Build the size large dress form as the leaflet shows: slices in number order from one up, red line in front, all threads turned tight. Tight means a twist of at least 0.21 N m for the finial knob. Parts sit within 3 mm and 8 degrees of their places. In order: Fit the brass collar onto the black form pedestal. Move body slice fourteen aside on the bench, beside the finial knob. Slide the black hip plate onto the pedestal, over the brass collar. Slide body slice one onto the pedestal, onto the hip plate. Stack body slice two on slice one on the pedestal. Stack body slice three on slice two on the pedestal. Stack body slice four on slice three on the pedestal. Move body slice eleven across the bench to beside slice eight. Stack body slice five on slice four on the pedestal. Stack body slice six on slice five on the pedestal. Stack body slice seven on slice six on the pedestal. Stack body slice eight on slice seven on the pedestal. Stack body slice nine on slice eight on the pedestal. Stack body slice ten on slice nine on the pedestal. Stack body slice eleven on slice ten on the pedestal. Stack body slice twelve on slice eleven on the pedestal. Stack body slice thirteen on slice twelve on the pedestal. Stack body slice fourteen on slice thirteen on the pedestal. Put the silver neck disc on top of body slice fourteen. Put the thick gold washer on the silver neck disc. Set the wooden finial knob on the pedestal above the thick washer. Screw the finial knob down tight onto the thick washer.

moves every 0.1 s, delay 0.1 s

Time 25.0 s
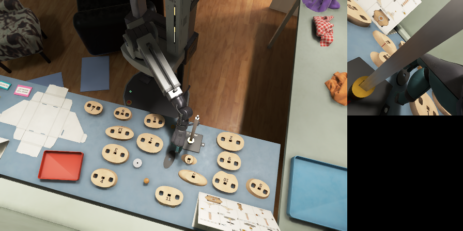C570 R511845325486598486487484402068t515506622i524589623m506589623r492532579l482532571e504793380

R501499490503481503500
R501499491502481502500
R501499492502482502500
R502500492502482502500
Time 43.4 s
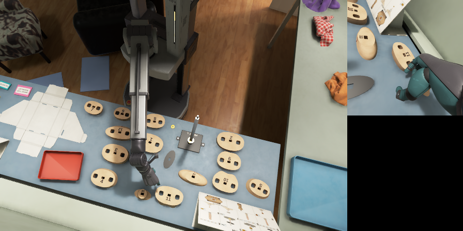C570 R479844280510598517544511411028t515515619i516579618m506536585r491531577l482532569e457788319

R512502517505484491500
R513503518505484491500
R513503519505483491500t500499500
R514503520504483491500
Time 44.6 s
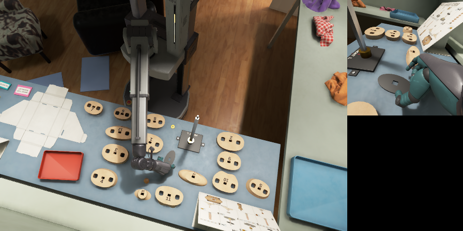C570 R494850301521589540587502451039t515508617i515587617m506536587r491531578l481532570e456801316

hold
hold
R499506501
R500513503
R501518505500501500500
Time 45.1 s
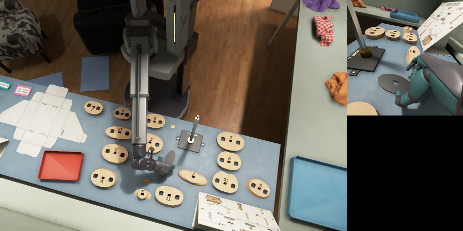C570 R495851301521589540587502451039t515508617i515587617m506536587r491531578l481532570e457802316

R502520506
R502517506
R502513506
R502510505
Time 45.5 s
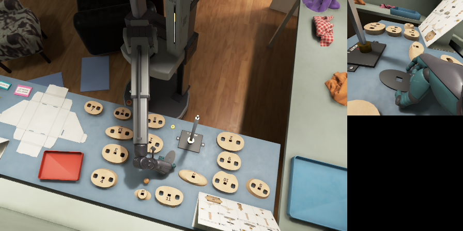C570 R496859304521589540587502450039t515508617i515587617m506536587r491531578l481532570e457808319

R501510504
R501511504t500504495i501497496
Rt500507491i501493490
Rt500511491i501489490
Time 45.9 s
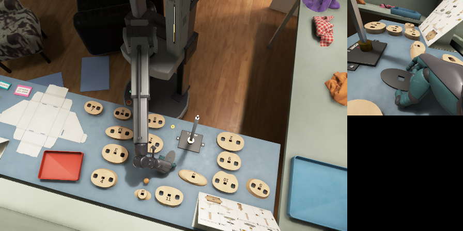C570 R496861305522589540587501450039t516509615i515588616m506536587r491531578l481532570e458810320

Rt501511493i502486493
Rt499504501i500492501r500500499l501500500
Rt500513499i502480498m500499496r500499496l501499497
Rt500523495i504469492m501498496l502499496
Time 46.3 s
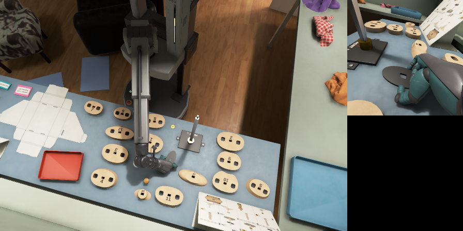C570 R497863305522589540587501450028t517517608i516584607m506536587r491531578l482532570e458811320

Rt501528492i505467489m501498496r500499496
Rt502529490i505469487m500498496r500499496l502500496
Rm500498496r500499496l501499496
Rm500499496r500499496
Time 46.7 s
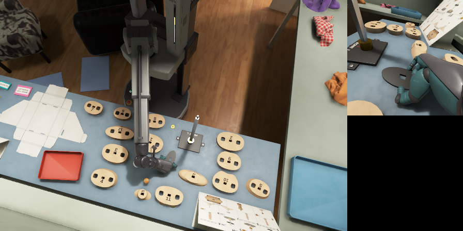C570 R497862305522589540587501450027t516516609i515581608m507534582r492530574l483531566e458811320

Rm500499496r500499496l501499496
Rm500499496r500499496l501500496
R498503500m500499496r500499496
R498501500m500499496r500499496l500500498
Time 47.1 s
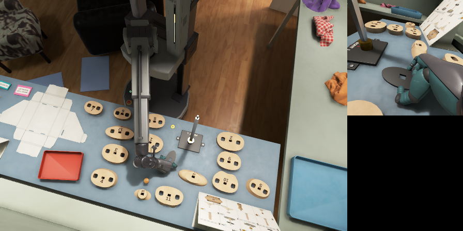C570 R497862305521589540587501451026t516516609i515581608m507532576r492529569l483530560e458811320

R498500501m500500496r500500496l500500498
R498499501
R499499500
R499498500i505474489m500500498r500500497
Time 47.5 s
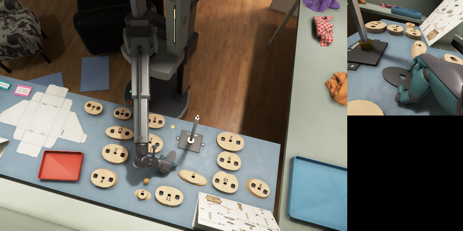C570 R496861305521589540587501451022t517517609i516577607m507532572r492528566l483530557e458810320

R499494500
R499490500
R499483500
R498475500500501500500
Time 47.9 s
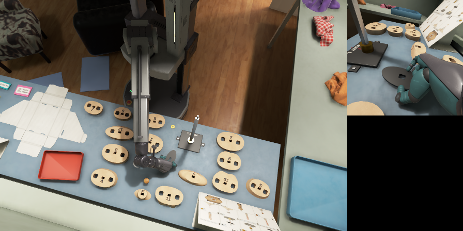C570 R496858306521589540587502450022t517518609i517578608m507532570r492528564l483530557e458808320

R491466501500504500500
R479459502500508500500
R470456503500511500500
R465456504500513499500
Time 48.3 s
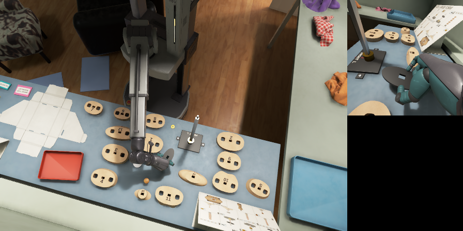C570 R491843306524589538582502443022t517518609i517578608m507532570r492528564l483530557e455796324

R465456504501515499500
R465456503501516500500
R465455503500517500500
R466455503500518500500
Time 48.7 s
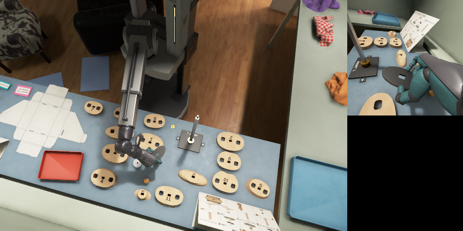C570 R477824307532589532568502426023t517518609i517578608m507532570r492528564l483530557e442780333

R468455504500518500500
R469456503500518500500
R470456503500519500500
R471456503500519500500
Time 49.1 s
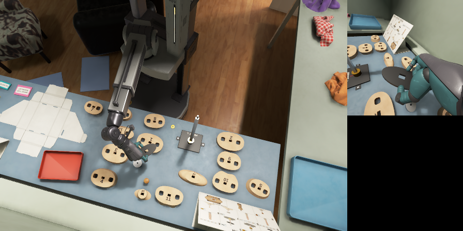C570 R463804308540589521545501411023t517518609i517578608m507532570r492528564l483530557e432764344

R471456503500519500500
R470456503500519499500
R470457503500518499500
R468455503500519500500i504472487r500501498l501501500
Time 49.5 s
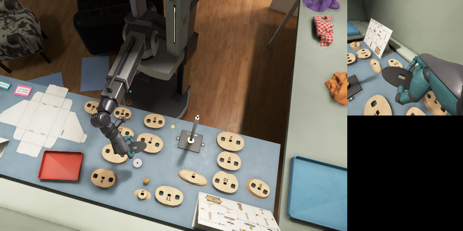C570 R451785309545589509517501402023t517518609i517578608m507532570r492528564l483530557e427748354

R468456504500518500500
R467456504500518500500
R467456504501517500500
R465456504501516500500
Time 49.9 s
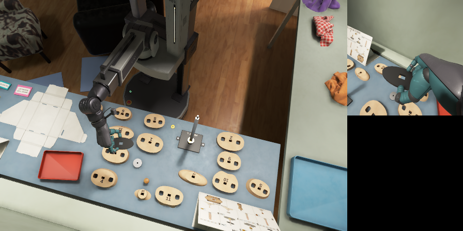C570 R437766310545589497490501401023t517517610i516578608m507532570r493529564l483531556e421733362

R468459503500514500500
R472463502500511500500
R480470501500508500500
R489477500500506500500
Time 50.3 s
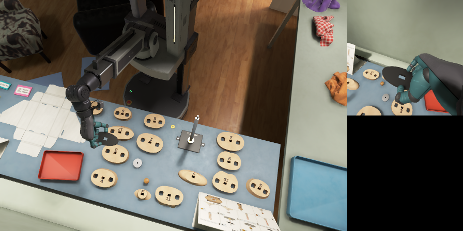C570 R425749311544589488471502404023t517517610i516578608m507532570r493529564l483531556e416718366

R496486500
hold
hold
hold
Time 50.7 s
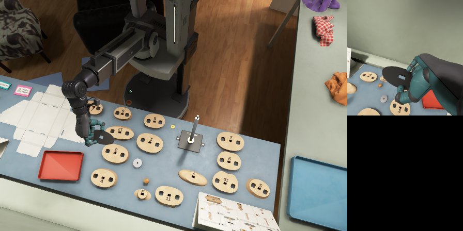C570 R423744311543589487468502405023t517517610i516578608m507532570r493529564l483531556e415712366

hold
hold
R498500499
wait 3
B499501500
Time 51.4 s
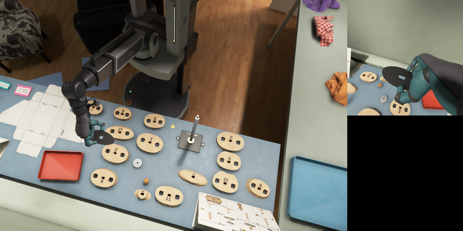C570 R423744311543589487468502405023t517517610i516578608m507532570r493529564l483531556e415712366

B494504500
B488509500
B481515500
B475520500
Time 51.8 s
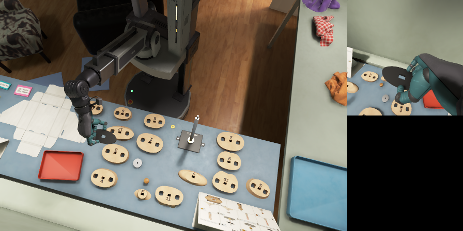C570 R427744313544589487468502405023t517517610i516578608m507532570r493529564l483531556e418712367

B469524500
B464527500
B460531500
Rt500527490 B457533500
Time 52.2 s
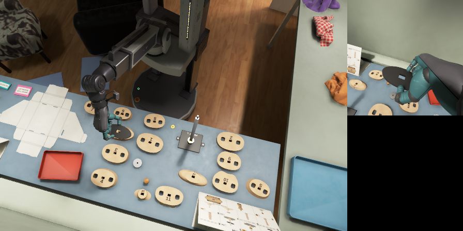C570 R444744319544589487468502405023t517517610i516578608m507532570r493529564l483531556e433712373

B454535500
B453536501
R499500500 B452536501
B452536500
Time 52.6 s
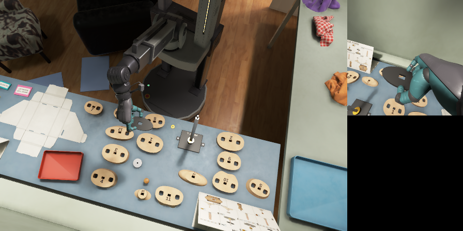C570 R467744328544589487468502405023t517517610i516578608m507532570r493529564l483531556e456712382

B454536500
B456534500
B460531500
B464528500
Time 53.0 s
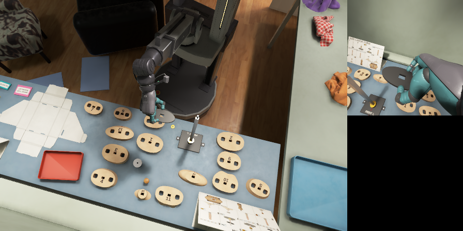C570 R491744337543589487468502405023t517517610i516578608m507532570r493529564l483531556e479712391

B468524500
B475519500
B481515500
B486511500
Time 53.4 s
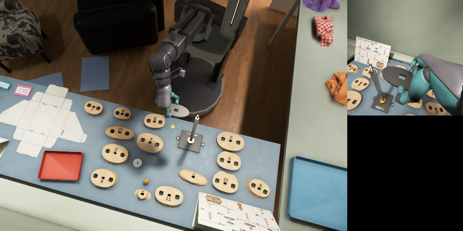C570 R505744343543589487468502405023t517517610i516578608m507532570r493529564l483531556e495712398

B493505500
hold
hold
hold
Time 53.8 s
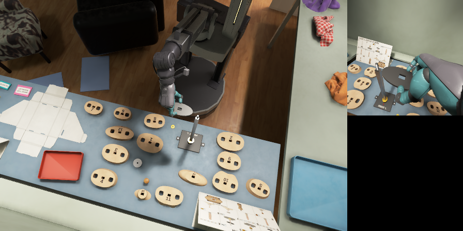C570 R508744344544589487468502405023t517517610i516578608m507532570r493529564l483531556e499712399

hold
hold
hold
hold
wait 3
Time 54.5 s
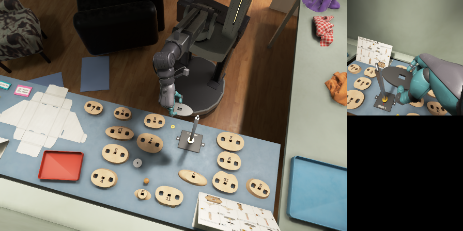C570 R508744344543589487468502405023t517517610i516578608m507532570r493529564l483531556e499712399

hold
R500492499500499500500
R503485498
R512483494499498501500
R521486491499496501500
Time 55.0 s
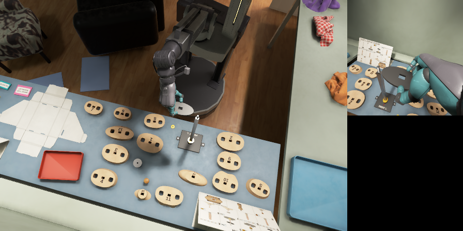C570 R509740344543589487469501405023t517517610i516578608m507532570r493529564l483531556e500709399

R527492488499496501500
R529497486499497501500
R528501487
R524503489
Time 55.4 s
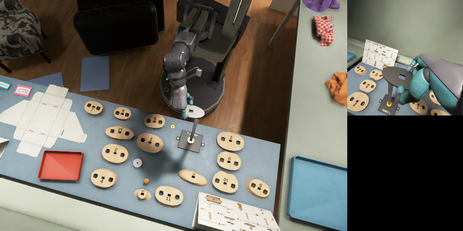C570 R522737339542590488474500403023t517517610i516578608m507532570r493529564l483531556e508706394

R515506493
R506508497
R501510499
R499512500
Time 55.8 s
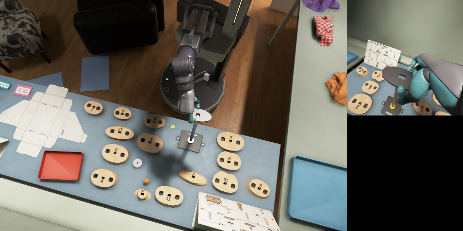C570 R528740336542590488474500403023t517517610i516578608m507532570r493529564l483531556e514708392

R498516500
R498517500
R498512500
R498505500
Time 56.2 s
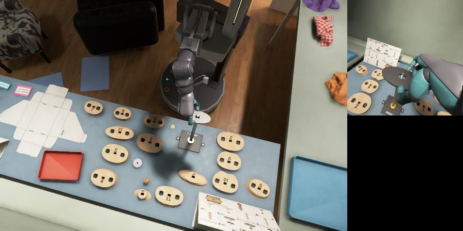C570 R528747336542590488474500403023t517517610i516578608m507532570r493529564l483531556e515714392

hold
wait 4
R499499501
hold
Rt499527490i505472486
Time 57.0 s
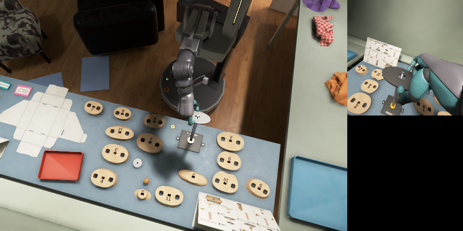C570 R528748336542590488474499403023t517517610i516578608m507532570r493529564l483531556e515715392

hold
hold
R499503499
R499505499
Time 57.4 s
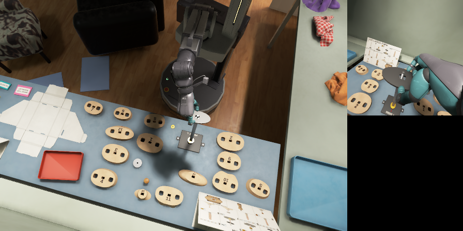C570 R528747336542590488474499403023t515517610i516578608m507532570r493529564l483531556e515715392

R499506499
R498506500
R498504500
hold
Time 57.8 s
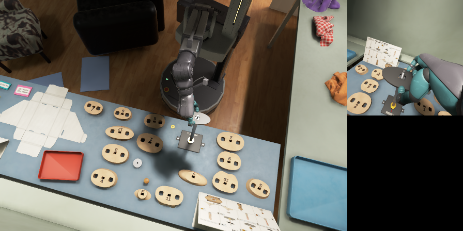C570 R528750336542590488474500404023t515517610i516578608m507532570r493529564l483531556e515717392

hold
R499507501
R499516500
R498529500
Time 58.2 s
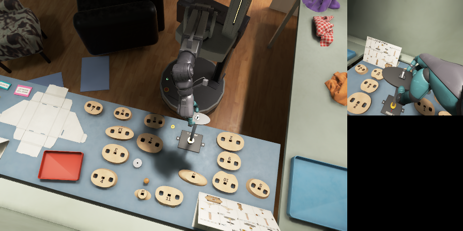C570 R528752336542590488474499404023t515517610i516578608m507532570r493529564l483531556e515718392

R498540501t502527490
R499547501
R499550500
R499552500
